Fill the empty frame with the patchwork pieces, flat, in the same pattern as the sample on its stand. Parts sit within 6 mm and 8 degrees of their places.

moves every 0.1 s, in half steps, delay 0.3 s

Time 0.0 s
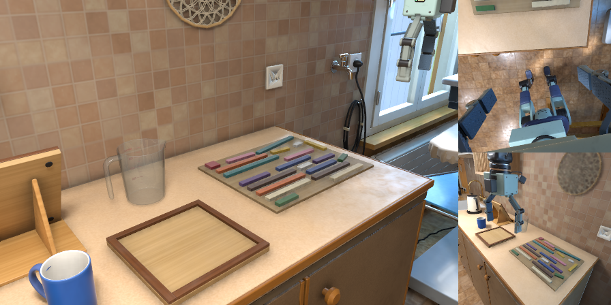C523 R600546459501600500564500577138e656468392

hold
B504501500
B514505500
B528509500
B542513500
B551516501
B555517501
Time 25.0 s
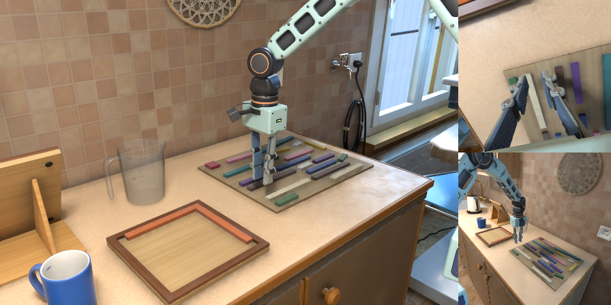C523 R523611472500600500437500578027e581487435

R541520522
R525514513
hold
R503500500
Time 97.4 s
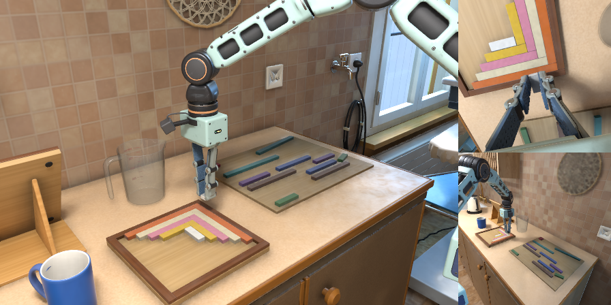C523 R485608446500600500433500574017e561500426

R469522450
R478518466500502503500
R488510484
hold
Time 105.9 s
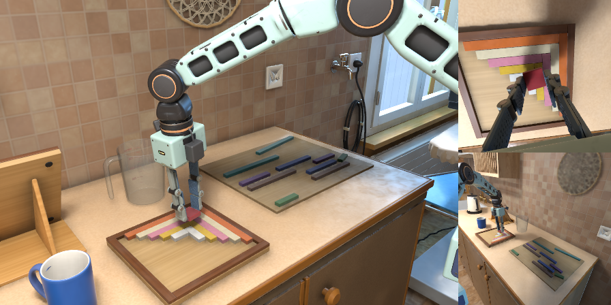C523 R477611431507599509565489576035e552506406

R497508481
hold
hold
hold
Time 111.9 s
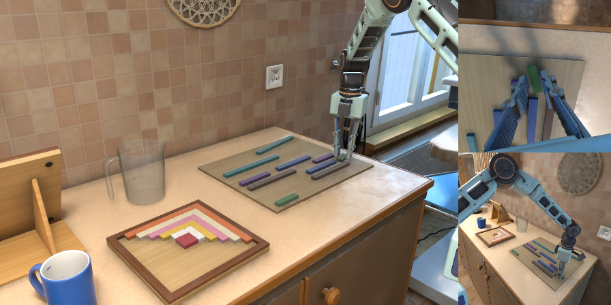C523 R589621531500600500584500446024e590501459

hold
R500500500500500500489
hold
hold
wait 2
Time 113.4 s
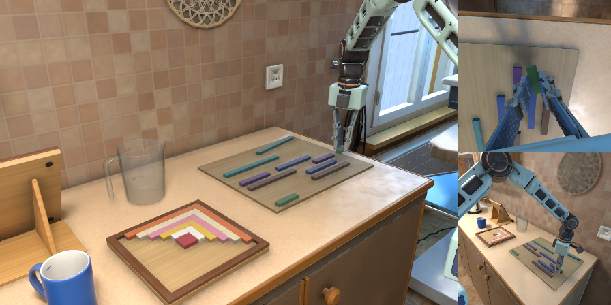C523 R585612527500600501584501445017e589496454

R426498424497506500500e472482445
R428500422500506500500
R428498422500506500500
R429500424499504501500
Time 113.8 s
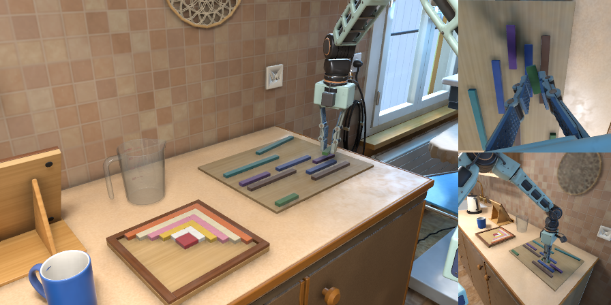C523 R570608511500600500581500442017e585489442

R428500422499504501500
R429502424497506500500
R429500424497506500500
R428500422499506501500
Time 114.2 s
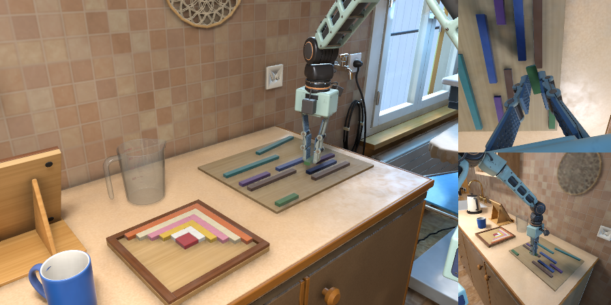C523 R555608494500600500579500438017e580485430

R429500424500506500500
R429500424500504500500
R429500424499504501500
R429500424499506501500
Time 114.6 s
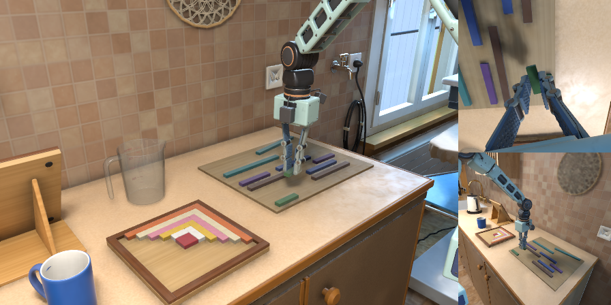C523 R539608477500600500576500435017e576484420

R427500421499506501500
R428500422500506500500
R428500422500506500500
R428500422499504501500
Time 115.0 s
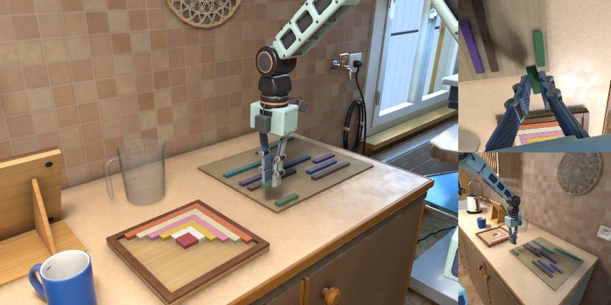C523 R523608461500600500573500432017e572485411

R428500422499504501500
R429500424499506501500e473524457
R428506422499506501500
R431514425500506500500
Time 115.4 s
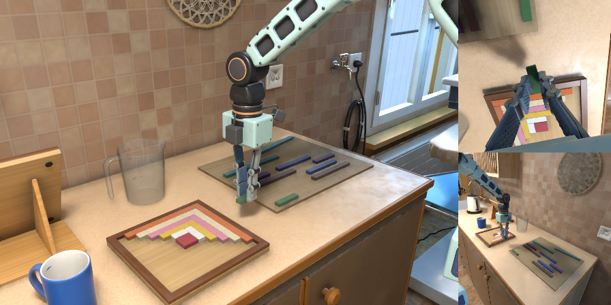C523 R508608444500600500570500429017e567488402

R433520428
R441524437500504503500
R455524449500504503500
R467520466
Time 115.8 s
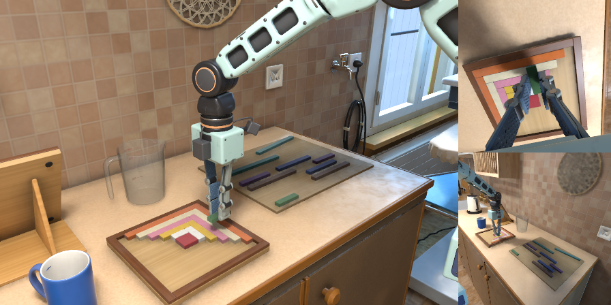C523 R492610428501600500567499426017e560495393

R480514478499502501500
hold
hold
hold
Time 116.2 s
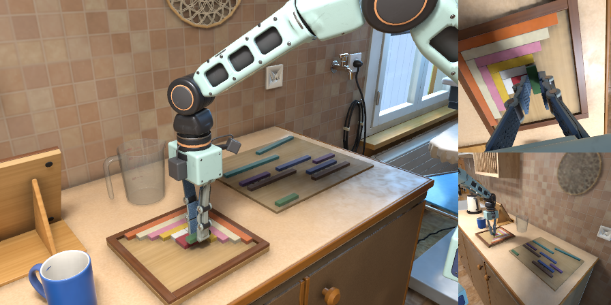C523 R483615418500600500566500424017e555502388

hold
R501508504501500499500
R502516509
R501518507
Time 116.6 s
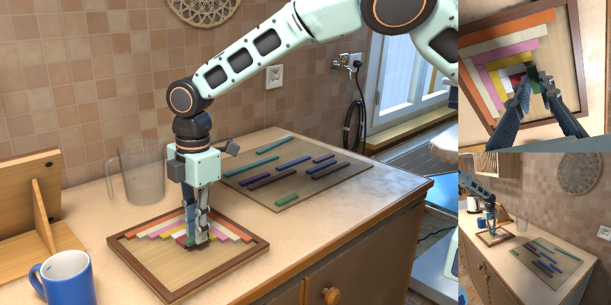C523 R483615417500600499565500424017e554503388

R501514504
R501508504
R501504507
hold
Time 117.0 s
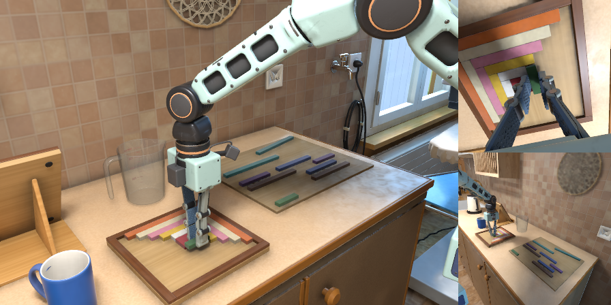C523 R483618419500600500565500424017e553504389

hold
R501500504501500499510
R501500504501498499509
hold
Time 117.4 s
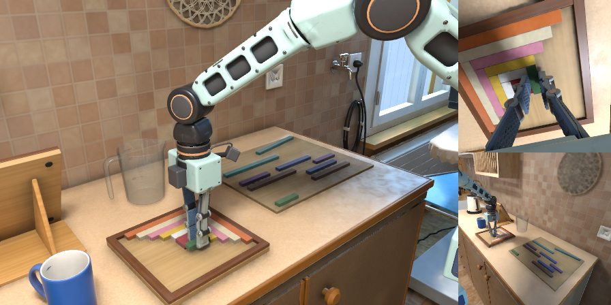C523 R483619419500600500565500424017e553504389

hold
R501492501
R504474504
R519462518500502500500
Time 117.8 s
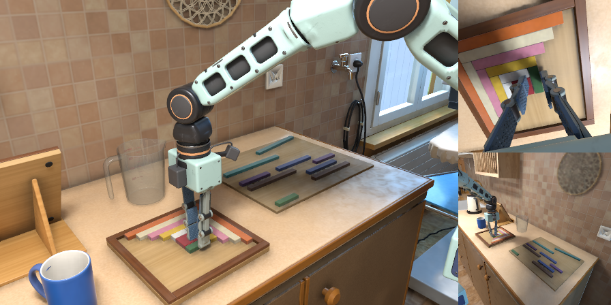C523 R483619420501600500566500425026e553504389

R542462538
R563470556
R574482568500502500500
R578490572
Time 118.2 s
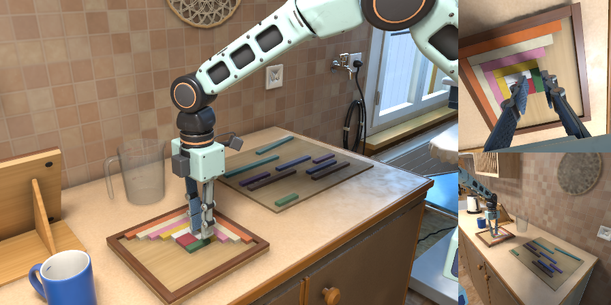C523 R488612424501600500565500424027e557499391

R584496575500502500500
R582500574
R584502575
R584506575500502500500
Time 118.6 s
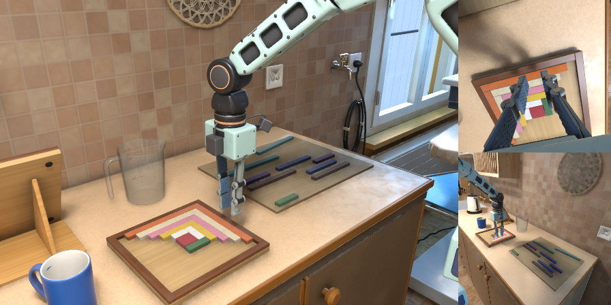C523 R502609437500600500564500423027e563492395

R582512574
R574518568
R565524560
R553526547501502499500
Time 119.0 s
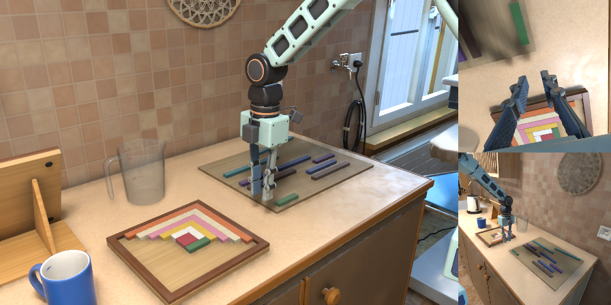C523 R521610453499600500563501423027e570486404

R539522535
R523514520
R509506508
hold
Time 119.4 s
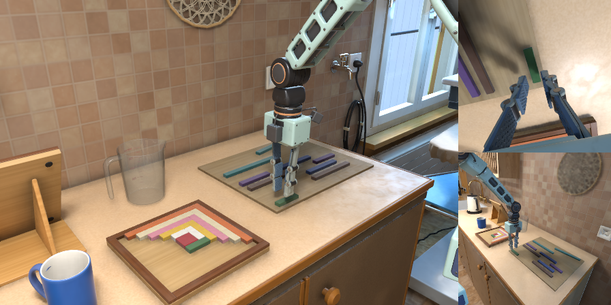C523 R535616466499600500563501422027e573485413

R500500500
hold
R500506500
R500516500500500497500
R500520500
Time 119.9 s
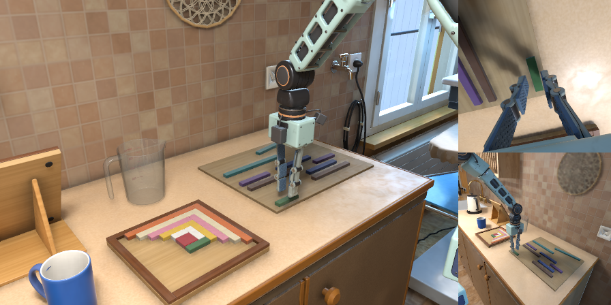C523 R536617467499600500563501422027e572485414

R500518500
R503514500
R501510501
R500506500
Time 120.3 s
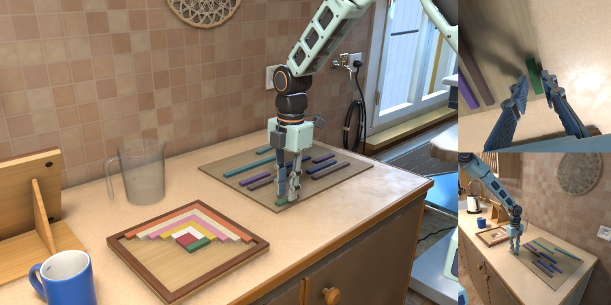C523 R536620466501600500563500422027e570487414

hold
hold
hold
R500500500500500500487
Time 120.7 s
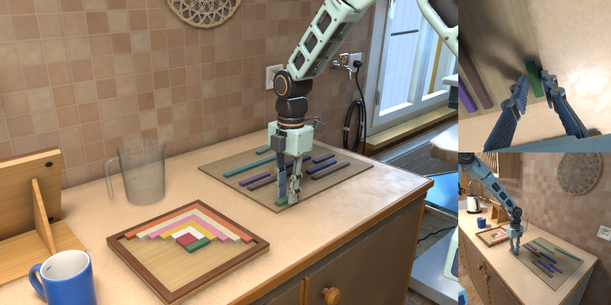C523 R536622467501600500563500422027e569488415

hold
hold
hold
hold
hold
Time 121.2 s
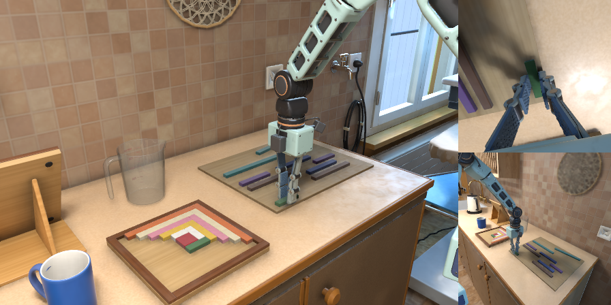C523 R536622466501600500563500422018e569488415

R500490500500500500495
R500472500
R491458492500494500500
R476454482500482500500
R461458471499472499500
R454470463499468499500
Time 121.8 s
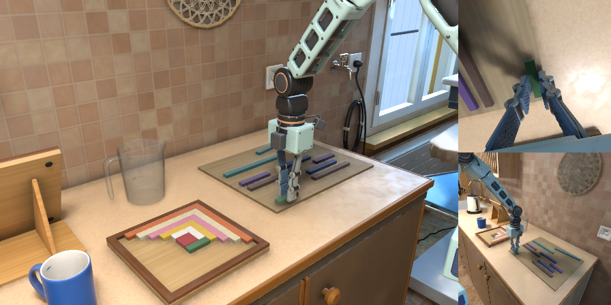C523 R536619466500600500563500422017e571487414

R451480463500466500500
R450486462500464500500
R450494462500466500500
R451498463500466500500
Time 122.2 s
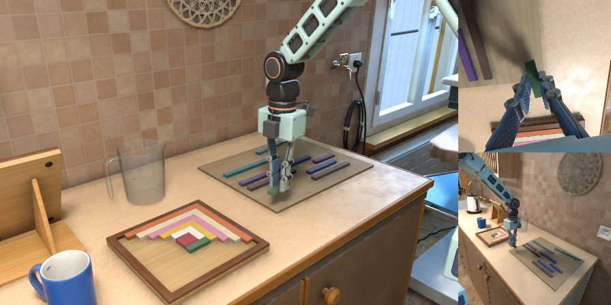C523 R529610461501600500576499435017e573484410

R450498462499464501500
R451500460499464501500
R451500460499466501500
R448500460501466501500
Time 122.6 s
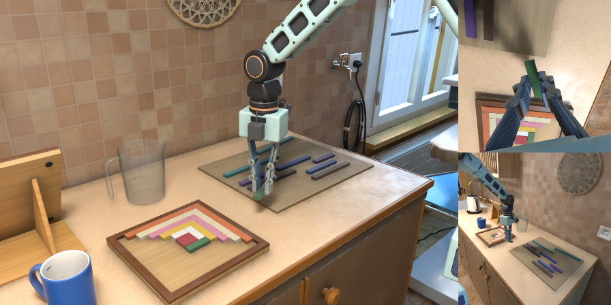C523 R518608453501600500590499457017e571485408

R451500463501464501500e480516486
R451500463499464501500
R450500462499466501500
R450500462500466500500
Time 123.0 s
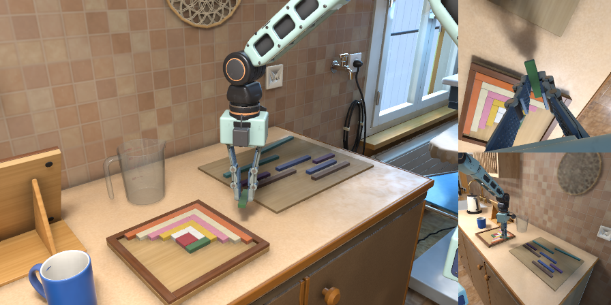C523 R507608444501600500599499483017e568488406

R450500462500464500500
R450502462500464500500
R451506463500466503500
R448508460500464503500
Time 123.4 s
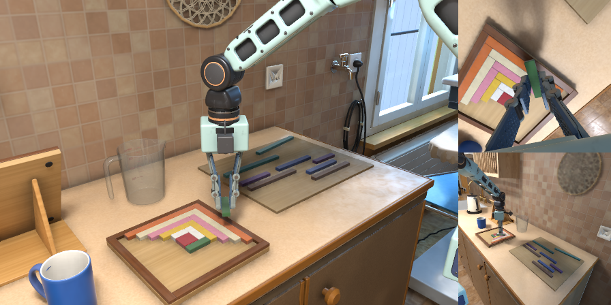C523 R496608436501600500600499509017e563492404

R451512460500464500500
R451516460500466500500
R452520465499466501500
R459520469500470503500
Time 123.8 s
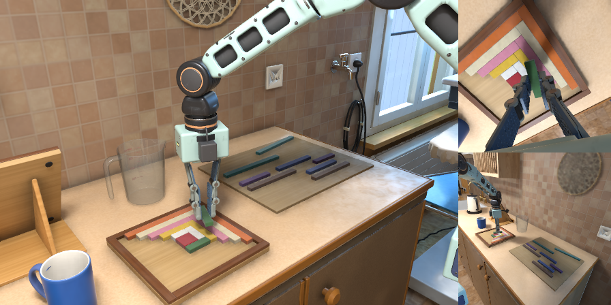C523 R485609428500600500593500536017e558497403

R467518476501478501500
R476514482500482500500
R485508489499488501500
R493504495
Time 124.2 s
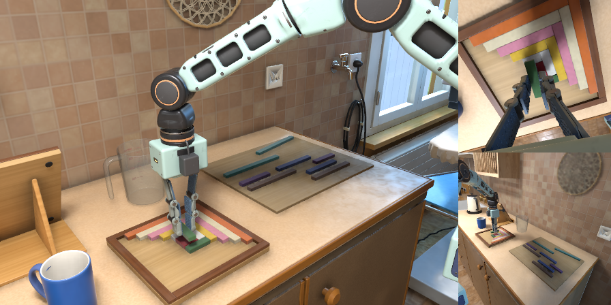C523 R475613420500600500581500558017e552505402

hold
hold
hold
R501508501
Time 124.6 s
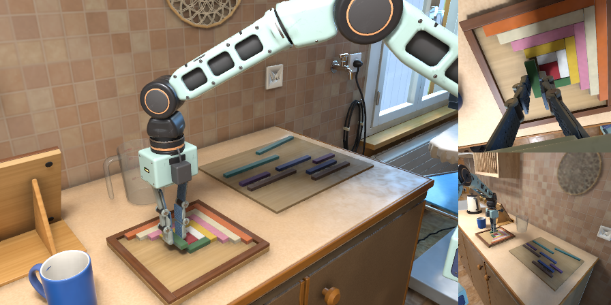C523 R471616417500600500576500566017e550508402

R501516501501502499500
R500518500
R500512500
R501506504
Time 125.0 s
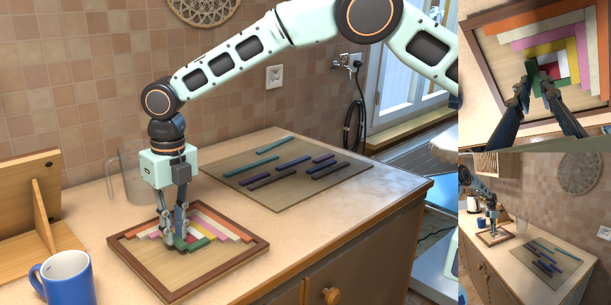C523 R471617417500600500576500565017e550509402

R501502507
R500500506
hold
hold
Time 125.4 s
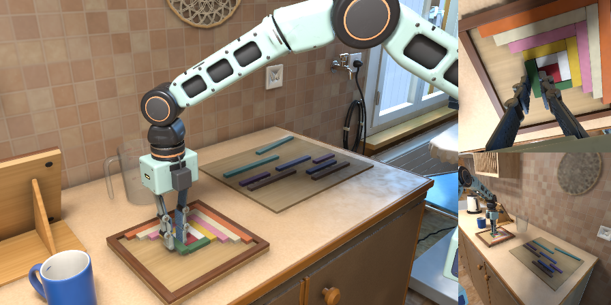C523 R472619418500600500576499565017e549510402

R500500503
R500500503500500500510
R500500503500500500508
hold
hold
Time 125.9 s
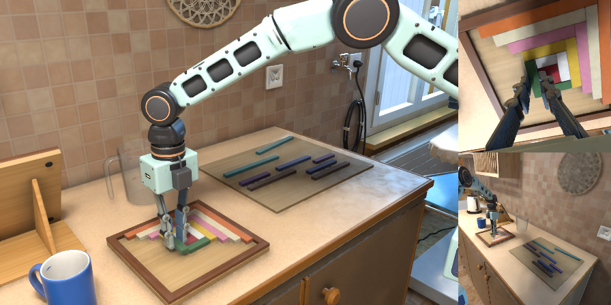C523 R472619418500600500576500565017e549510402

R501492501
R504474504500498500500
R517462519500492500500
R537462539500484500500
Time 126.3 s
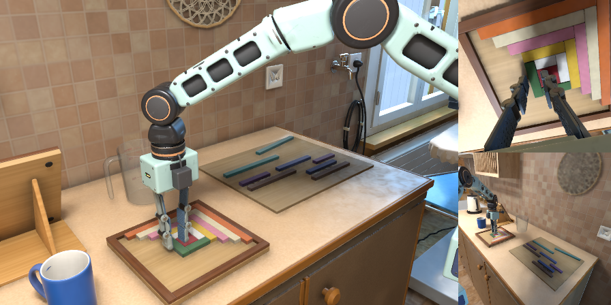C523 R472619419501600500576499565026e549510403

R553470560500478500500
R565482573501472499500
R572490581501468499500
R572496581499468499500
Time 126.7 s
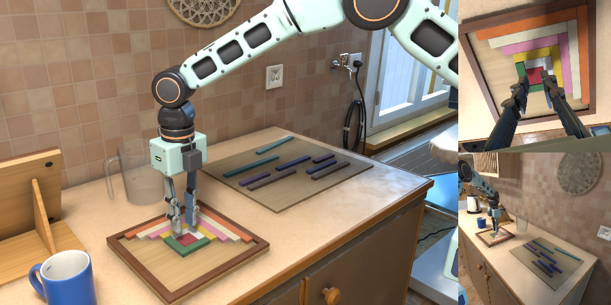C523 R477611425500600500570500571026e553504405

R571498579499470499500
R573500582500470497500
R573500582501470499500
R573500582501468499500
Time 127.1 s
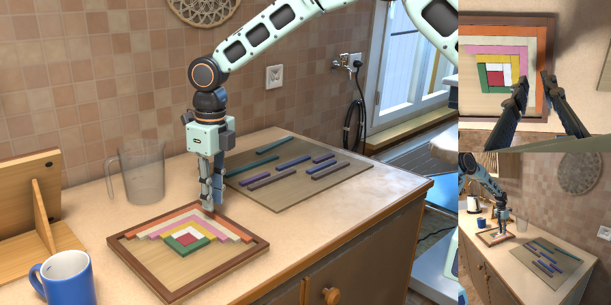C523 R492609442500600500552500585026e562495413

R572500581501468499500
R575500581500468497500
R573500579499470499500
R572500581500470500500
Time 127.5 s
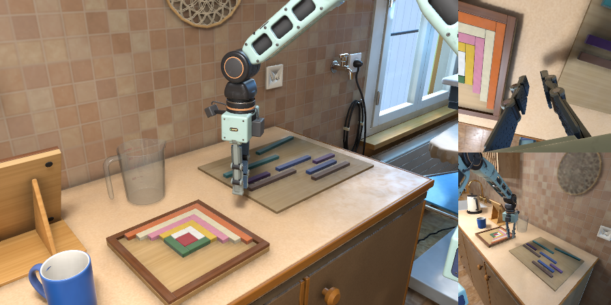C523 R508609459500600501530499595026e571489423

R573500582501468499500
R572500581501468499500
R573500582501470499500
R572500581500470500500
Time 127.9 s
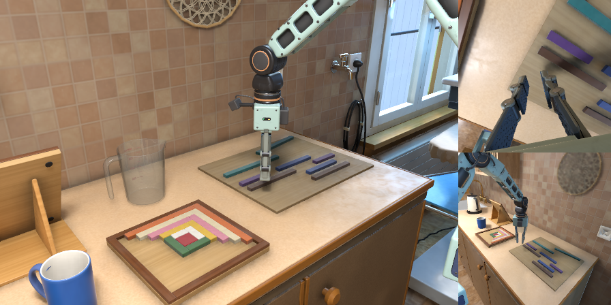C523 R525609477500600500507500600026e579487432

R572500581500468500500e531506537
R572500581501468499500
R573500579501470499500
R575502581500470497500
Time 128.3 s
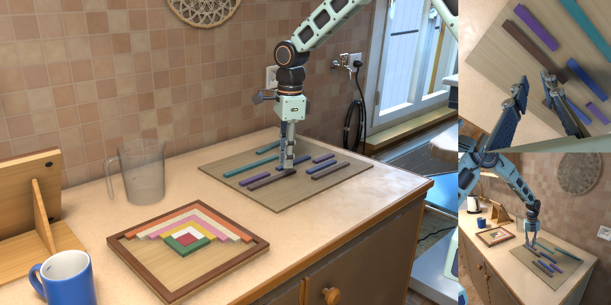C523 R541609494500600500483500599026e588487441

R575506581500468497500
R570512582501468499500
R565520573500472500500
R557524564500476500500
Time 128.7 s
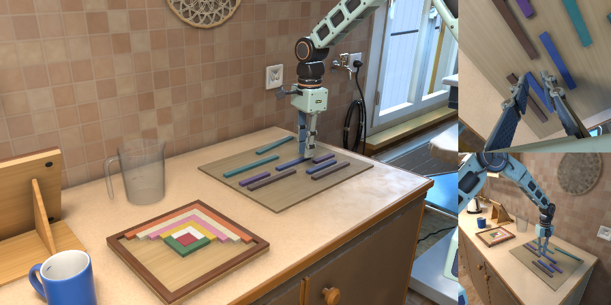C523 R557610512501600500461500592026e595489450

R547524552503480500500
R533520537503486500500
R520514522501490499500
R509506510
